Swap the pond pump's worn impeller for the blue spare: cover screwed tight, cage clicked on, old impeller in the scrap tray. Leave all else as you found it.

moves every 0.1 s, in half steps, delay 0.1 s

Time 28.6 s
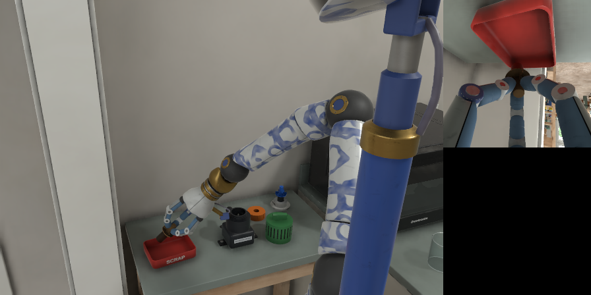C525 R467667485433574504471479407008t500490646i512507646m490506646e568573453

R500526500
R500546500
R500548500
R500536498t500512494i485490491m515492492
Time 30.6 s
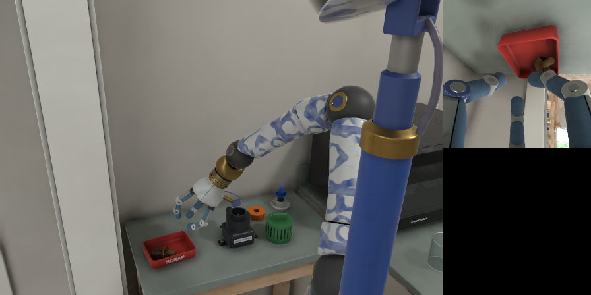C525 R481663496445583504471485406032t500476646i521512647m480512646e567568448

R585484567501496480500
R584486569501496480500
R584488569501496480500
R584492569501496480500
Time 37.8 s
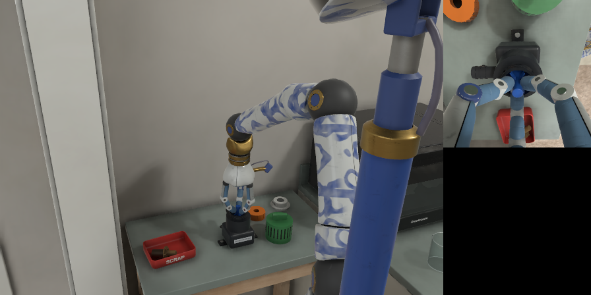C525 R513662503500600500483500401012t500486647i512508647m488507647e556564443

R505466512500496500500i500499500
R514482528498494500500t500499500i500500499m500501500
R527506552498494500500t500493500i506503499m494504500
R537526570500494500500i505503499
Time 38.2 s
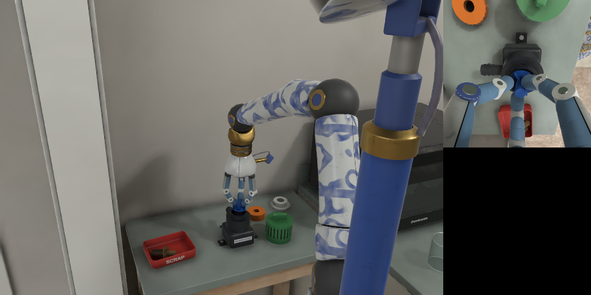C525 R516658509500600500487500401016t500484647i514508647m486508647e557566446

R539542577500492500500m495503500
R541548580502492500500t500499500i501501500m498501500
R539552577502492500500t500495500i505503500m495503500
R538554573502492500500t500496500i503501500m497501500
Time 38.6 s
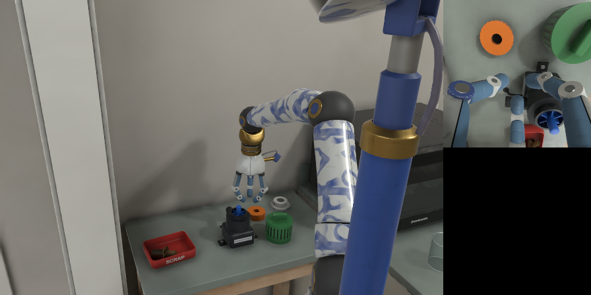C525 R524667525500600499493499400027t500479647i518511647m481511646e560577458

R530550556t500494500i505503500m495503500
R518542537502496499500t500491500i508505500m492505500
R508526518502496499500t500487500i512507500m488507500
Rt500484500i515508500m485508500
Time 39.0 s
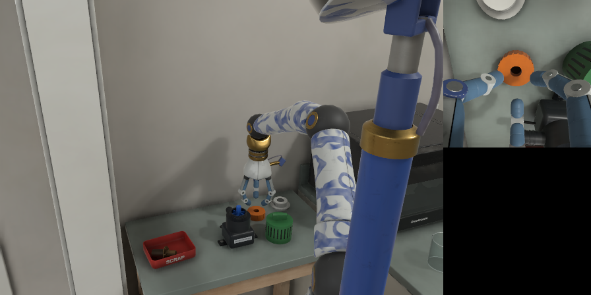C525 R529675534500600499496499400048t500468647i527516647m472516647e561585465

Rt500486500i513507500m488507500
R500502498
hold
hold
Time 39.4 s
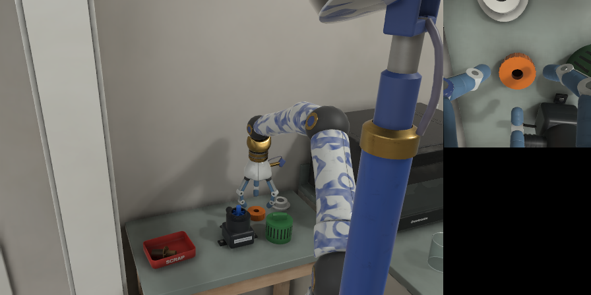C525 R529676534500600500497500400075t500454647i539522647m461523647e561585465

R500522500
R500540500t500503500i497499500m502498500
R498544500m503498500
R498536500t500506499i492496499m507496499
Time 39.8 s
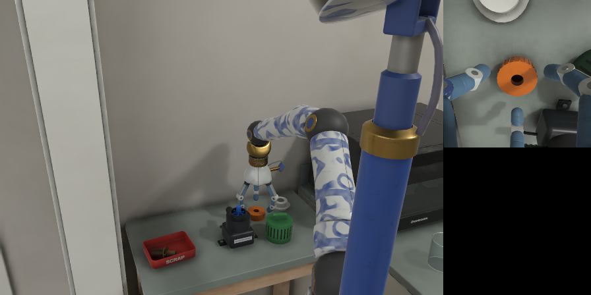C525 R529682534500600500496500400072t500456647i538522647m462522647e560588466

R500530500t500504500i497498500m503498500
R500526500t500505500i496497500m504498500
R500516500t500505500i496498500m504498500
Rt500505500i496498500m504498500
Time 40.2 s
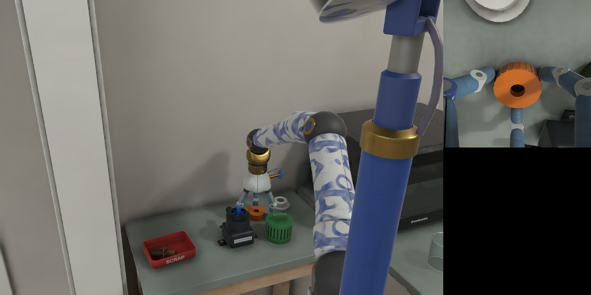C525 R528687534500600500496500400060t500462647i533519646m467519646e560590468

Rt500505500i496498500m504498500
Rt500505500i496498500m504498500
R500498498t500501500i499499500m501500500
R500482498500498500500t500505498i494496498m506496498
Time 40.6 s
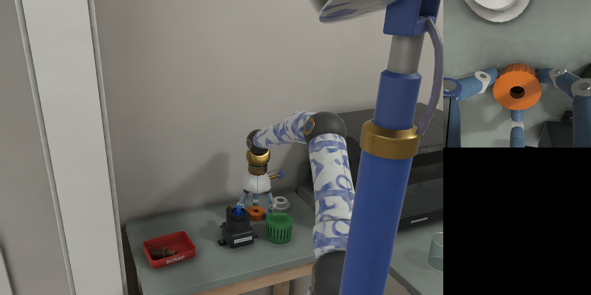C525 R529687534500600500496500400055t500465647i531518647m470518647e560589468

R497462493500496500500t500509497i489493496m511493496
R489440479500492500500t500512496i485491495m514491495
R479426460500486500500m513492496
R472420444500484500500
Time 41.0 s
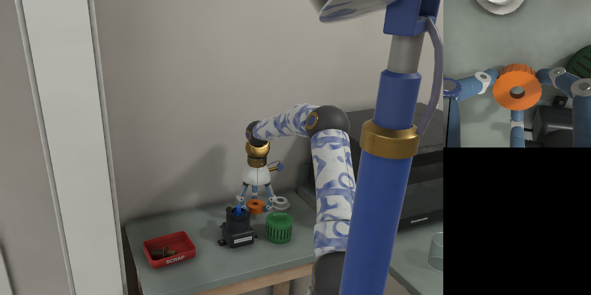C525 R526675530500600501503501400052t500466646i530518646m471517646e561582462

R468422435498482500500i487491496e506442448
R466428428498480500500
R462434425498480501500
R460444425498480501500
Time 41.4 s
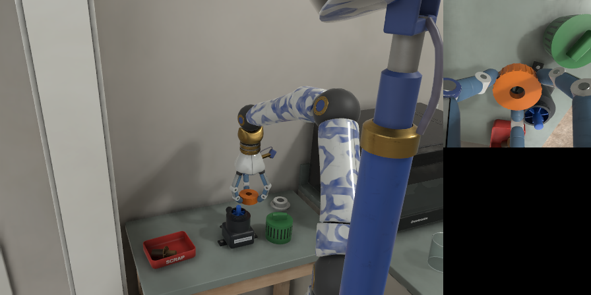C525 R519658515500600501517501401052t500466646i530518646m471517646e561569450

R463458430498480500500
R474484446498482500500
R484506465498488500500
R491510486498494501500
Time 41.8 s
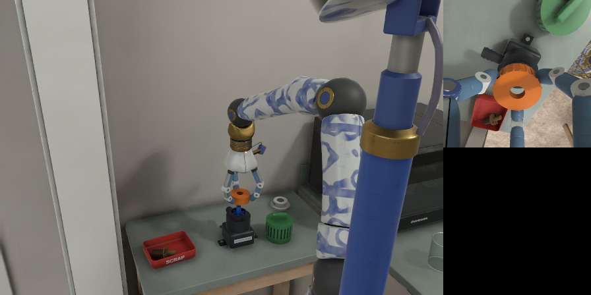C525 R513654503500600500529500404052t500466646i530518646m471517646e560563442

hold
R500502500
hold
R500504500
R500514500
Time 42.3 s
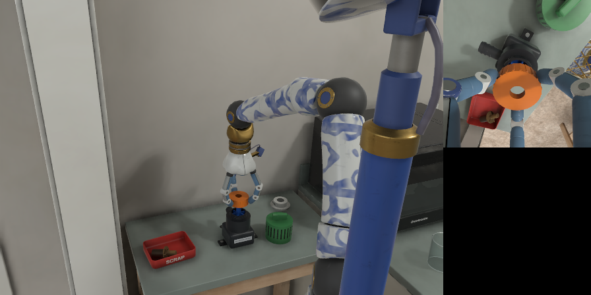C525 R513654502500600500530500405052t500466646i530518646m471517646e560563442

R500526500
R502528500
R502526500
R500524500
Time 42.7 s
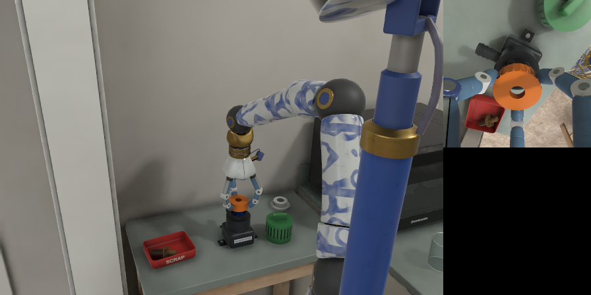C525 R513659503500600500530500405052t500466646i530518646m471517646e560565444

R498524500
R500522500
R500520500
R500514498
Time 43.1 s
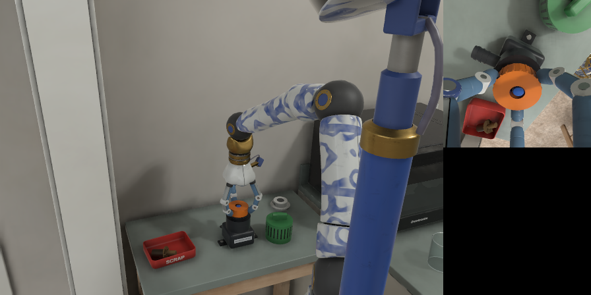C525 R513663503500600500530500405052t500466646i530518646m471517646e560566446

hold
hold
R500506500500522500500
R500506500500548500500
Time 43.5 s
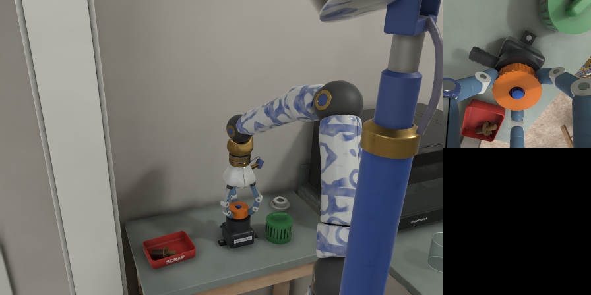C525 R513664502500600500528500404052t500466646i530517646m471517646e559566446

R500506500500576500500
R500506500500596500500
R500506500500606500500
R500506500500608500500
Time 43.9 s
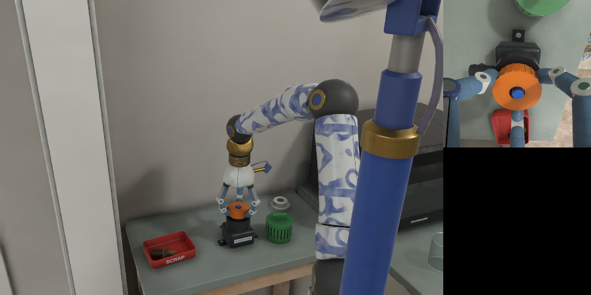C525 R513664503500600500470500405052t500466646i530517646m471517646e555564443

R500506500500608502500
R500506500500608502500
R500506500500606500500
R500506500500606500500
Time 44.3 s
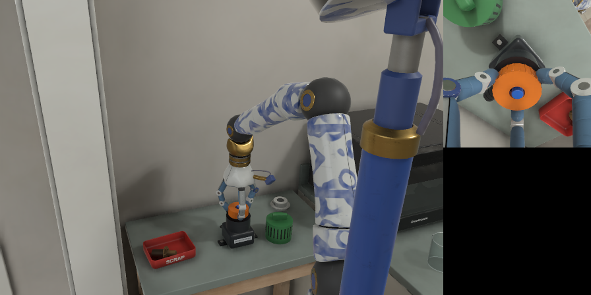C525 R513664503500600500411500455052t500466646i530517646m471517646e550563441

R500506498500608500500
R500506498500608500500
R498506500500608500500
R498506500500608502500
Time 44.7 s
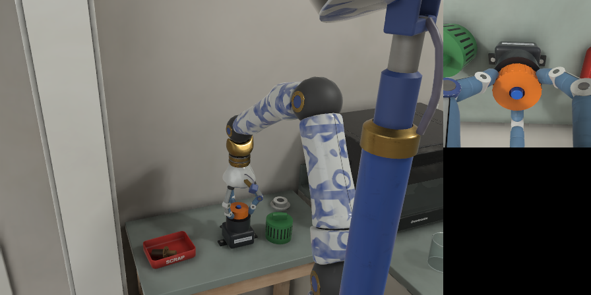C525 R513664503500600500405500531052t500466646i530517646m471517646e546562439

R498506500500606502500
R498506500500606500500
R498506500500608500500
R498506500500608500500
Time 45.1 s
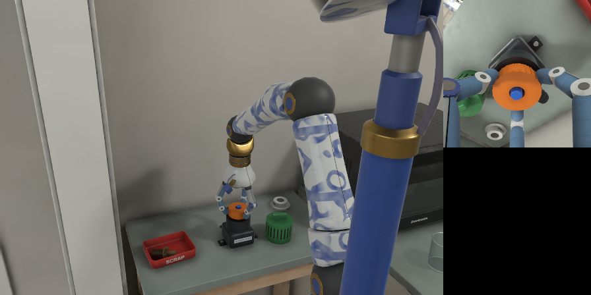C525 R513664503500600500455500589052t500466646i530517646m471517646e542562438

R498506500500608500500
R498506500500606500500
R498506500500606500500
R498506500500608500500
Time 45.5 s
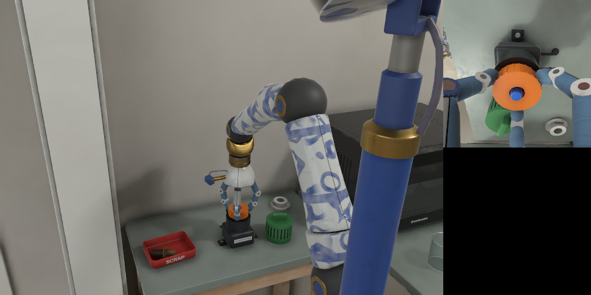C525 R513664503500600500531500595052t500466646i530517646m471517646e538562436

R498506500502608500500
R498506500502606500500e487502495
R498506500500606502500
R498506500500608502500t500510497i486492495m512491496
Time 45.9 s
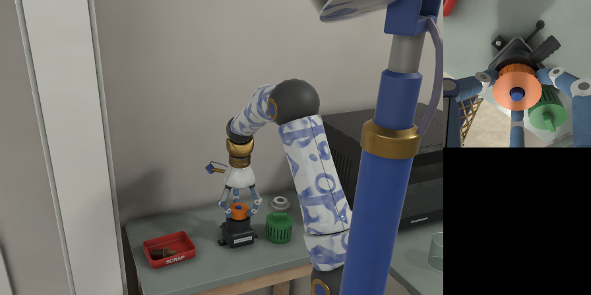C525 R513664502500600500589500545052t500466646i530517646m471517646e535562435

R498506500500608500500
R498506500500608500500
R498504500500606500500
R498504500500602500500t500508498i490494497m509494497
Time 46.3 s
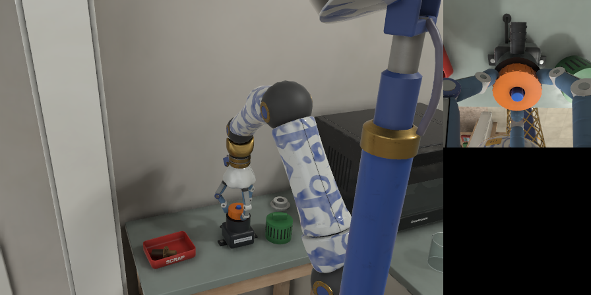C525 R513665502500600500595500468052t500466646i530518646m471517646e530563433

R498506501500586500500t500503499i496498499m503498499
R500504500500566502500t500499500i501500500m499500500
R500504500500536500500i501500500m499500500
R500504500500512500500t500498500i501501500m498501500
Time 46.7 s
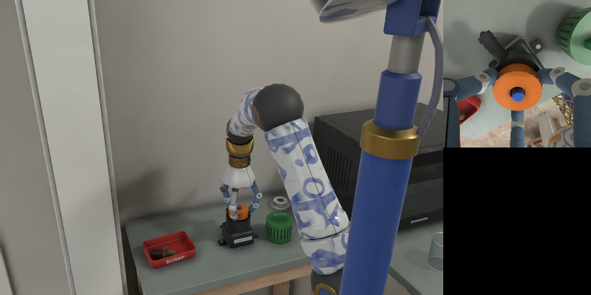C525 R513665502500600500563500422055t500465646i531518646m470518646e527564432

Rt500498500i502501500m498501500
Rt500496500i503502500m497502500
R500502500500496500500m497502500
R500502500500462500500i502501500m497501500
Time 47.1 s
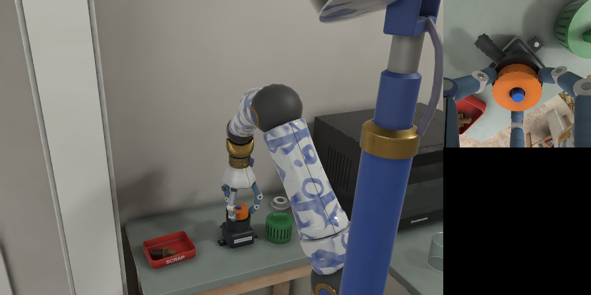C525 R513665502500600500561500421061t500461646i533520646m467519646e527564432

R500502500500424500500t500499500
R500502500500404500500t500499500
R500502500500400500500i501500500
R500500500500398500500
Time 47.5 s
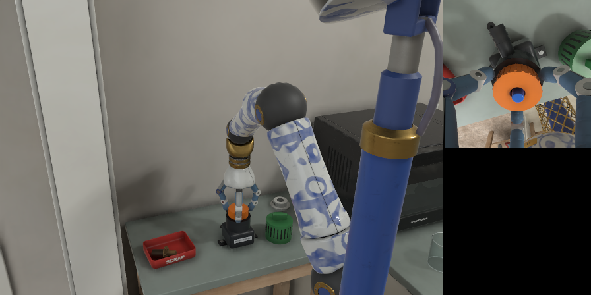C525 R513665502500600500594500466064t500460646i535520646m465520646e531563434

R500500500500398500500
R500502500500398500500
R500502500500398500500
R500502500500400500500
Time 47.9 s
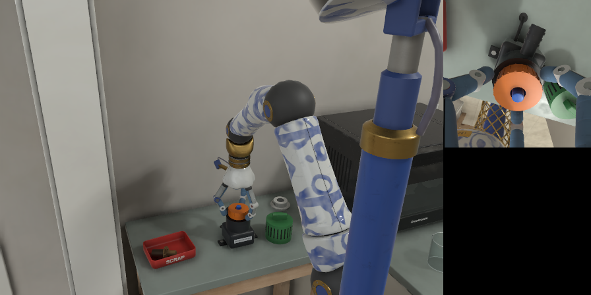C525 R513665502500600500592500540065t500459646i535520646m465520646e535562435

R500502500500400500500
R500502500500398500500
R500502500500398500500
R500502500500400500500
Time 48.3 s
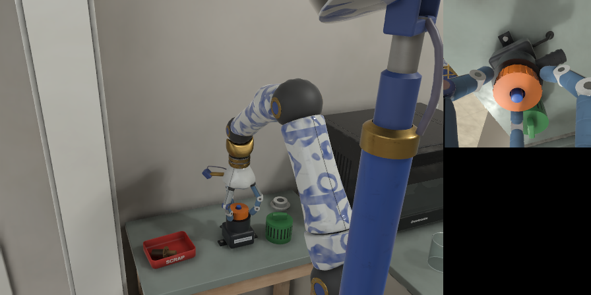C525 R513665502500600500539500592065t500459646i535520646m465520646e538562436

R500502500500400500500
R500502500500398500500
R502502500500398498500
R502502500500400498500
